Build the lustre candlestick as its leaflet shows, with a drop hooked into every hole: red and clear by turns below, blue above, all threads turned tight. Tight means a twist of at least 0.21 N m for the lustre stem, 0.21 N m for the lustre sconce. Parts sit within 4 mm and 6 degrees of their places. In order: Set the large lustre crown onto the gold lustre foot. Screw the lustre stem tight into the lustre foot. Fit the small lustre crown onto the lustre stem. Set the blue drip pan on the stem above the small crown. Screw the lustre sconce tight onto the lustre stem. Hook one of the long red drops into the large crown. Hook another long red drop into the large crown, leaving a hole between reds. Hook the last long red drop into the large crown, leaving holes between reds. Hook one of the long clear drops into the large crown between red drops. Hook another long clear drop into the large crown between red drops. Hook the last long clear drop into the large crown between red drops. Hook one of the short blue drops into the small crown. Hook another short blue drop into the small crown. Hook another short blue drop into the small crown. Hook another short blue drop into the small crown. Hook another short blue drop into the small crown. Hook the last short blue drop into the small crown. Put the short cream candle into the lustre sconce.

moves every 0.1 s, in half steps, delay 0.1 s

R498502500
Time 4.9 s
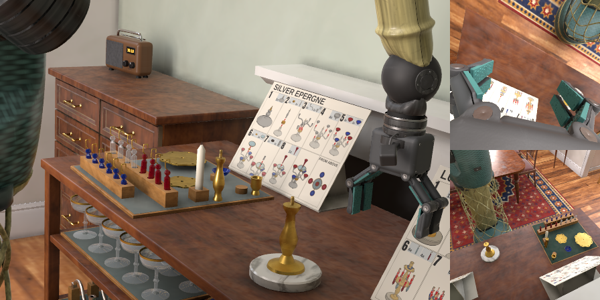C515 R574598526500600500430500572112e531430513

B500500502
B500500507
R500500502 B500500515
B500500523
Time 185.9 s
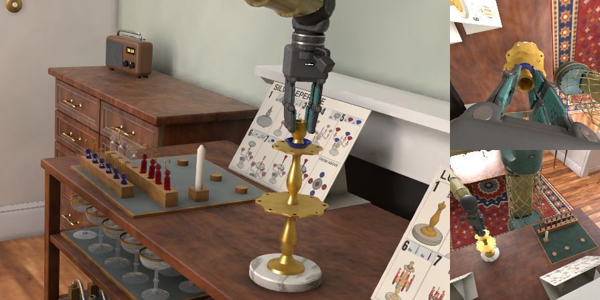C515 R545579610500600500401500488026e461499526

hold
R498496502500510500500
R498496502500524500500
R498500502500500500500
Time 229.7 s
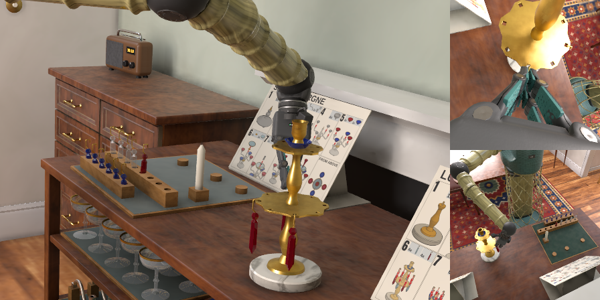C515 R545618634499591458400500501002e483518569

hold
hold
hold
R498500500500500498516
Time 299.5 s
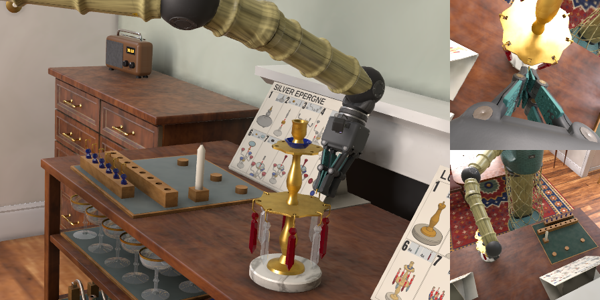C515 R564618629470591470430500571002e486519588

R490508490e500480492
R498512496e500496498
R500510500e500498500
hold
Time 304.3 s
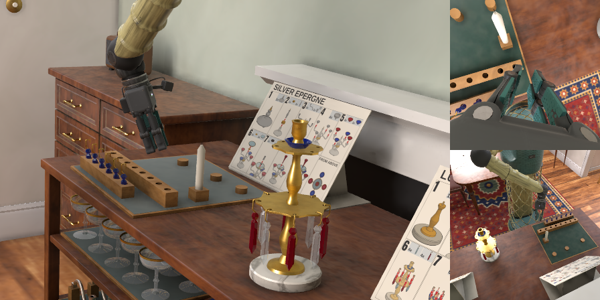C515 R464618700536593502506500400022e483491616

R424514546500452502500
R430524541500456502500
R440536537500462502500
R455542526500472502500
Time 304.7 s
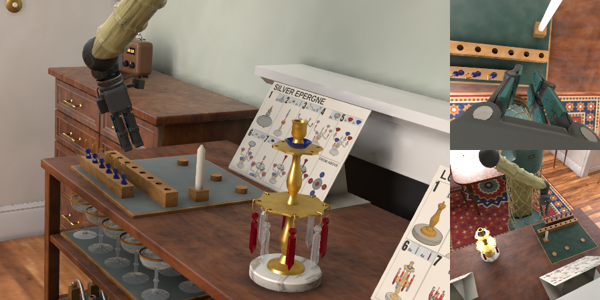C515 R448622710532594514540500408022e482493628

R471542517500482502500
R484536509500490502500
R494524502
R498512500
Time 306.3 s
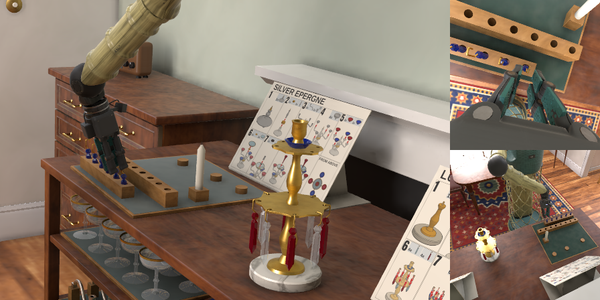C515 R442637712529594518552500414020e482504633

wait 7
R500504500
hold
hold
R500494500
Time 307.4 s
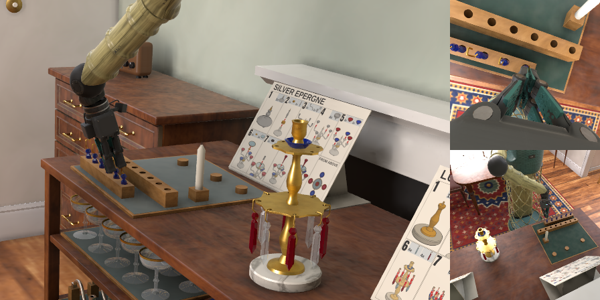C515 R442637712529594518552500414002e482505633

R500480498
R500458498
R502438496
R507424486498502502500
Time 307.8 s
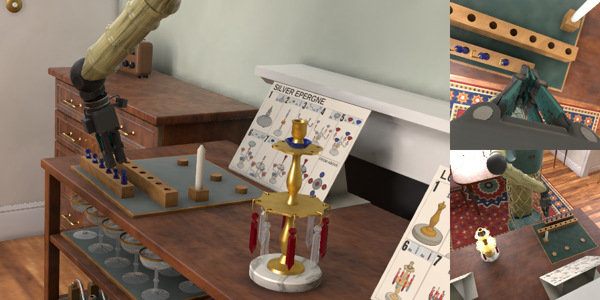C515 R442630712529594518552500414002e482497630

R517418475496502506500
R530426459494504508500
R539440442493506512500
R549454428491508514500
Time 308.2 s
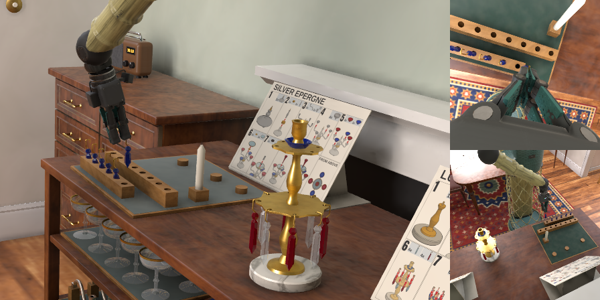C515 R446614705525596515550500413002e481482615

R556464419491510516500
R558472415491510514500
R560474413493510514500
R560476413493510512500
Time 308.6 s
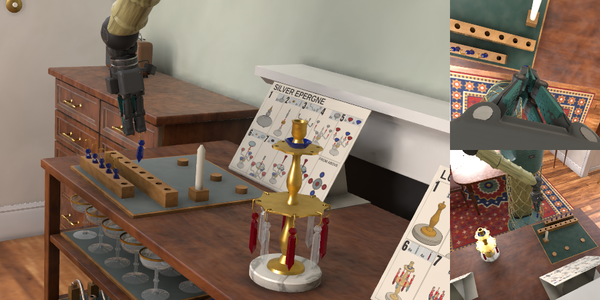C515 R458605687515599508544500410002e478475590

R560476411494510508500e478490381
R560478413496510506500e474496381
R560478411496510504500e469498385
R560478411498510502500
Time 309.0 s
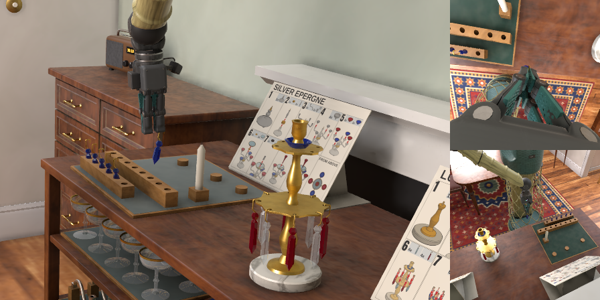C515 R471600668509600505537501407002e473474565

R558480413498510500500
R558480413498510498500
R560478413500510496500
R560480411500512492500
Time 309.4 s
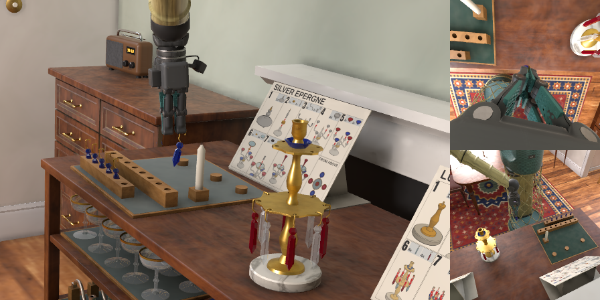C515 R484595648509600504530501405002e464477541

R560480409500512490500
R560480409501510488500e443534401
R560482411501510486500e441546401
R560484413501510482500
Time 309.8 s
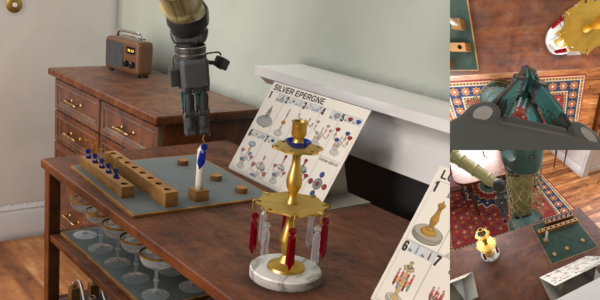C515 R497590629516599505522501403002e452485520

R564486417501510480500
R569490425501510482500
R569494437501508484500
R564500457499506488500
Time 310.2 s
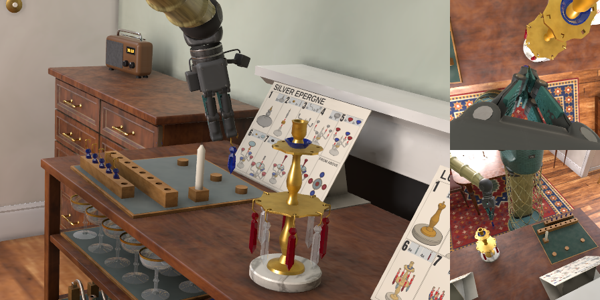C515 R511586611529596506516501401002e442496506

R557504475500504492500
R542506490498502494500
R524504499
R508502502
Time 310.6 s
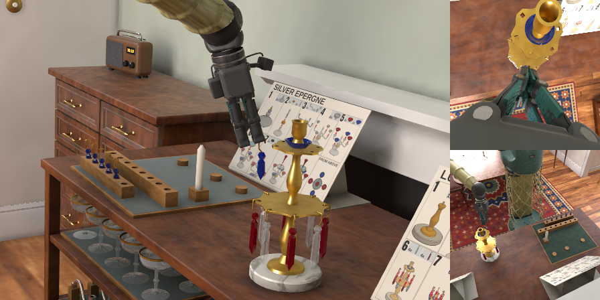C515 R522587606533594505513500401002e443495507

hold
hold
hold
hold
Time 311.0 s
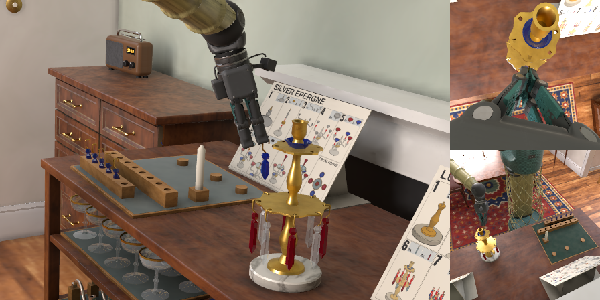C515 R522587606534594504513500401002e443495507

hold
hold
hold
R508500504
R514500507
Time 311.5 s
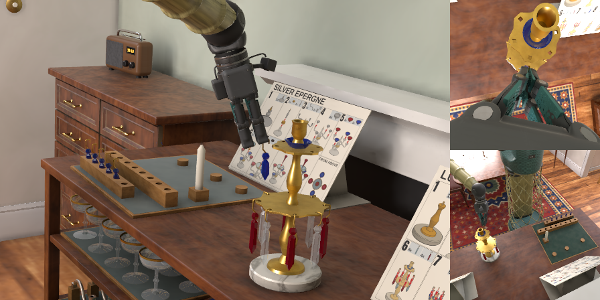C515 R523587606534594504513500401002e443495508

R518502509
R516506507
R508508504
R502510502
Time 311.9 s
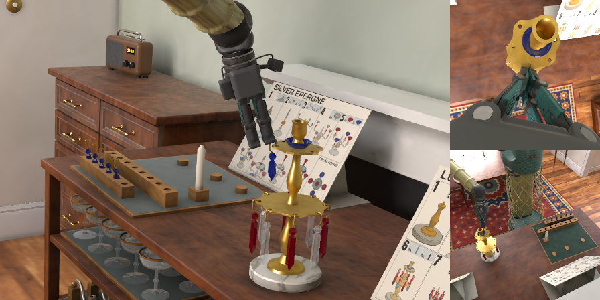C515 R526588607534594504513500401002e446492511

hold
hold
hold
hold
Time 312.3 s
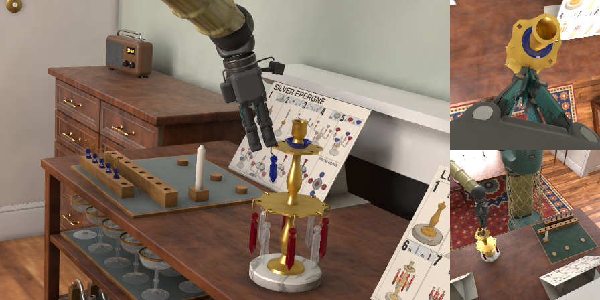C515 R526589608534594504513500401002e446492511

hold
hold
R498500502
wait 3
R500502502500500500516
hold
hold
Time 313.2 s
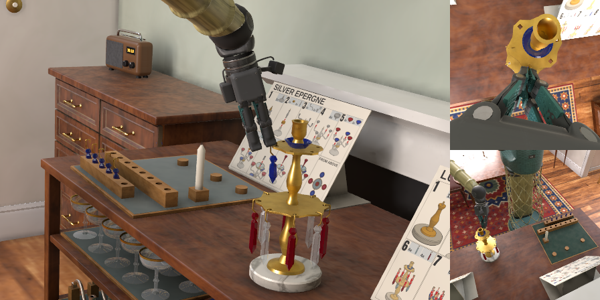C515 R527589608534594504513500401019e446492511

R498500500
hold
hold
hold
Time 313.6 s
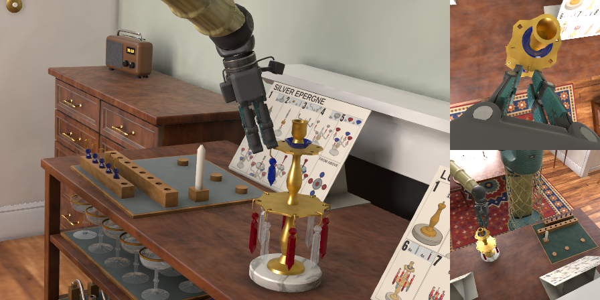C515 R526589607534594504513500401022e446492511

hold
hold
R490496500
R480490501
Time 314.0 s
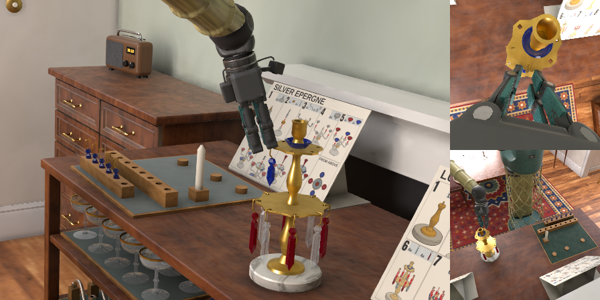C515 R526588607534594504513500401022e446492510

R464486506
R449484512500498500500
R439488529500496500500
R434498547500496500500
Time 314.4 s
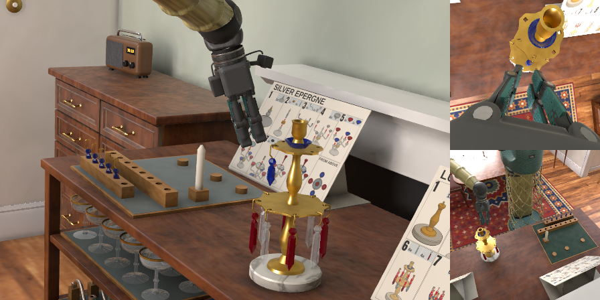C515 R518585609534594505514500401022e442495507

R435510565500494500500
R438520577500492500500
R438526583500492502500
R440528585500492502500e549460570
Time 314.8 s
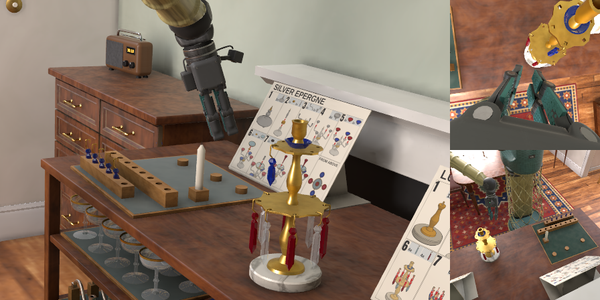C515 R504588624534594506519500402022e450486518

R442528585500492500500e552468576
R444528585502492500500
R442528587502490502500
R442528587500490502500
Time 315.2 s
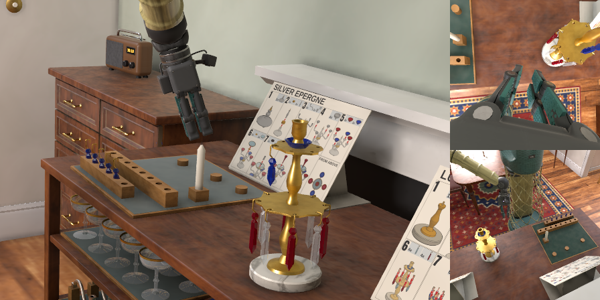C515 R491593642534594508525500403022e462480537

R442528585500492500500
R442528585502492500500
R442530585502492500500
R444530585502490500500
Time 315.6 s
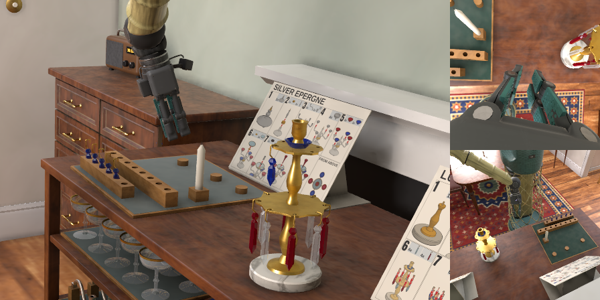C515 R479599661533594510531499405022e473478560

R444528585502490502500
R442528585502492502500
R442528585500492500500
R442528585500492500500
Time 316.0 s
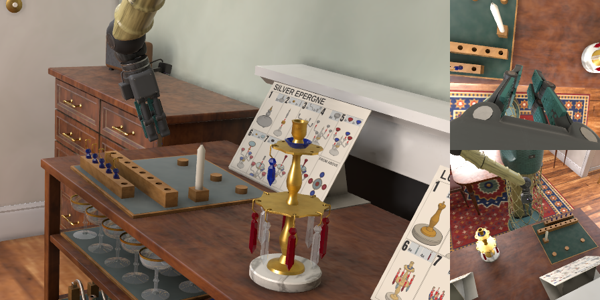C515 R466605679532594512537500407022e480480585

R444528585502492500500
R444528585502490500500
R442528585502490500500
R442530583500492500500
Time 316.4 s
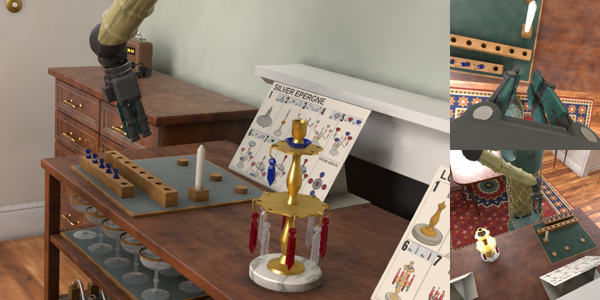C515 R454611698531594515543500410022e482485610

R444532583500492500500
R446536581502492502500
R453544570502492502500
R461550556500494500500
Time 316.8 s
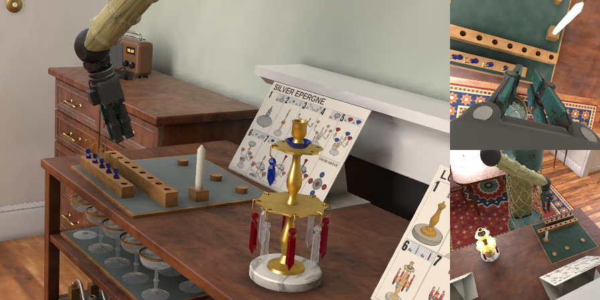C515 R442618716530594516548500412022e480493632

R472552541502496500500
R481548527502496500500
R493536512
R498524502
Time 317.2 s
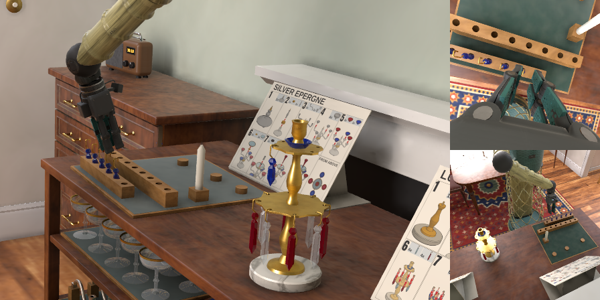C515 R436629724529594517551500414022e479501642

R500512500
hold
hold
hold
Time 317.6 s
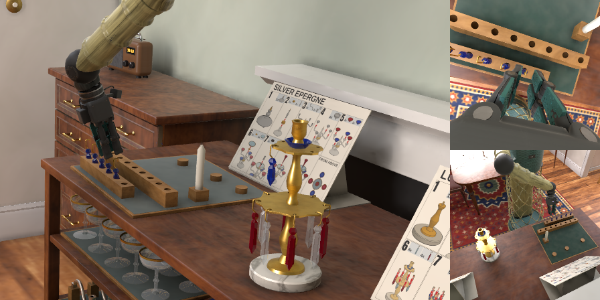C515 R436631724529594518551500414022e479503642

hold
hold
R500502498
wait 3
R496518498
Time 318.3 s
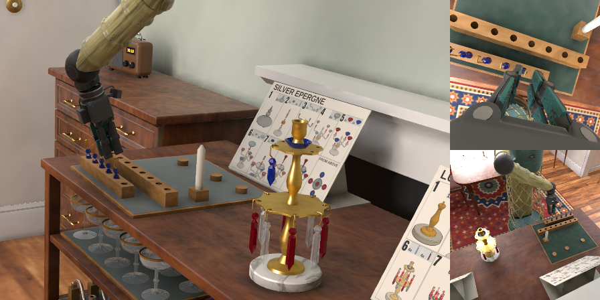C515 R437631724529594518551500414022e479503642

R492532494500498500500
R492534494
R496526496
R498516498
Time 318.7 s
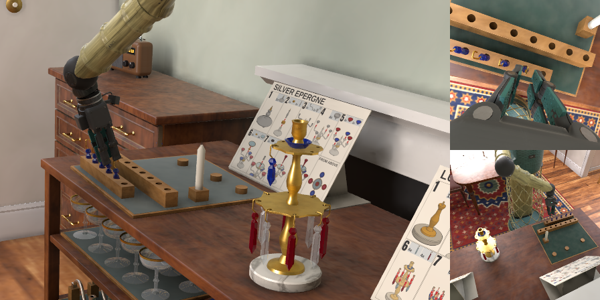C515 R435636723529594518552500414022e480508643

hold
hold
R498502500500500500478
hold
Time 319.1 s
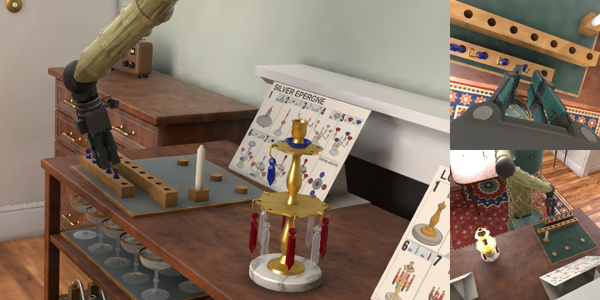C515 R435637723529594518552500414022e480508643

hold
hold
hold
hold
R500492500
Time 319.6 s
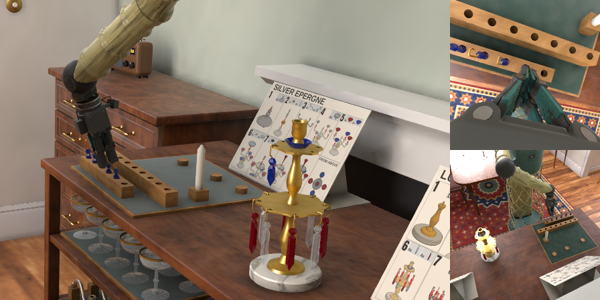C515 R435637723529594518552500414002e480508643

R500478500
R502458498
R504440496
R507426486498498502500
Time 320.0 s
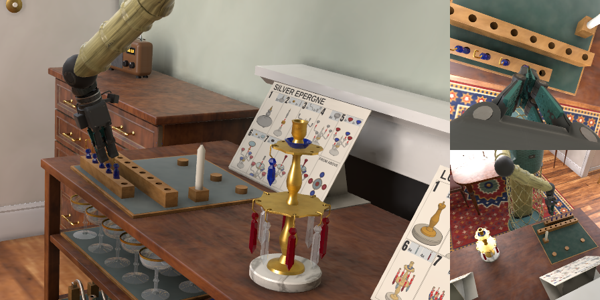C515 R435630723529594518552500414002e480501640

R515420473498496502500
R528430455496494504500
R537446438494494506500
R547460426494492508500
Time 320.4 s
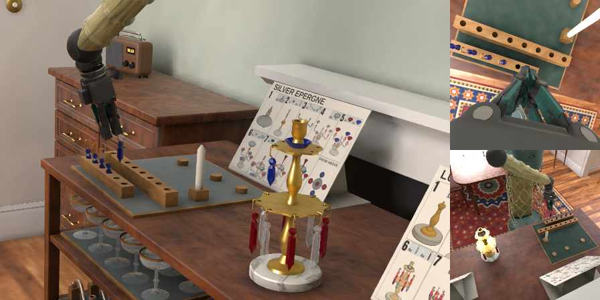C515 R440614715527595518555500416002e480486625

R552472417494490508500
R554480411494490508500
R554482409494490508500e492468374
R554482409492488506500e488470374
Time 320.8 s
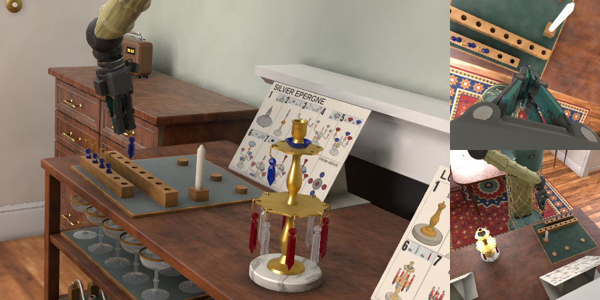C515 R451608697519597516561501421002e480479599

R554482409492488506500e481470383
R554482409492490506500e475470387
R554484409492490506500e471476389
R556484409492490506500e467484391
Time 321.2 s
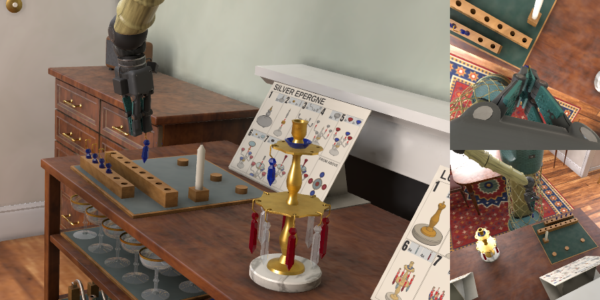C515 R463603676513598513567501426002e476475573

R556482409492490506500e465490394
R556482409492490504500e461496396
R556484411492488504500e459502398
R554484411494488502500e455510400
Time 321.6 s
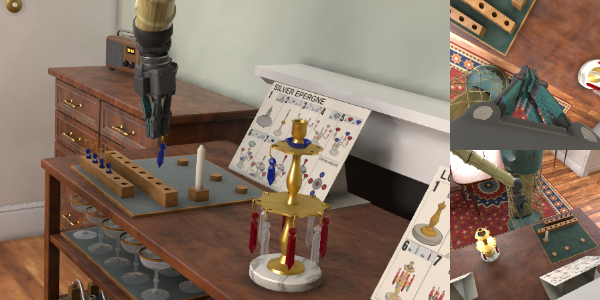C515 R475599656508599510573501432002e468475550

R554484409494490502500e453516400
R556484409496490500500
R558484409496490500500
R556486409496490500500
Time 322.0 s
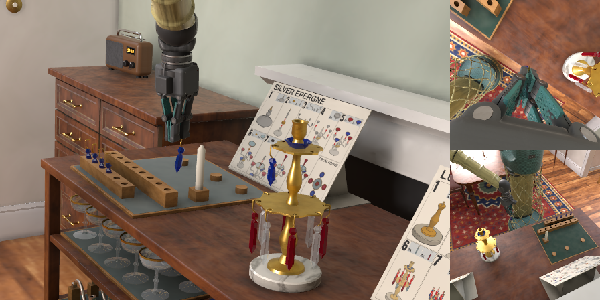C515 R486595636505600508579501438002e457481528

R556486409498488498500
R556484409498490498500
R556484407498490500500
R558484407498490500500
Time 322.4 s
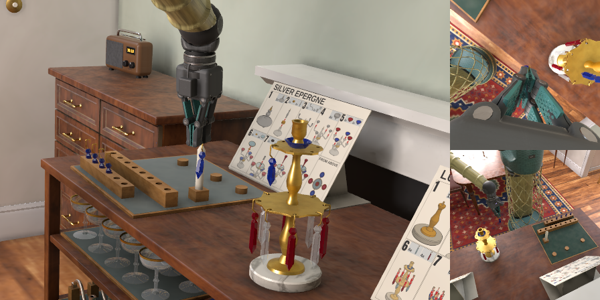C515 R498591616505600509584501445002e445491510

R558484409498490498500
R558484411498490498500
R560486413500488496500
R568488423506488494500
